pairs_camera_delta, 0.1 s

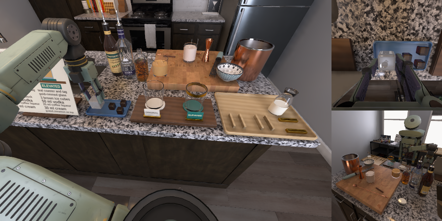R -303 -57 565, 0 71 71, 100 5 -5, 43. Base. Head 5 45. Camera 426, 0 -71 -71

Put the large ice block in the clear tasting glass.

position x=+19 y=-23 z=-23 rotation rx=+0.0 ry=-0.1 rz=+0.1 grip=-9 | base forward=+0 left=+0 turn_left=+0.0
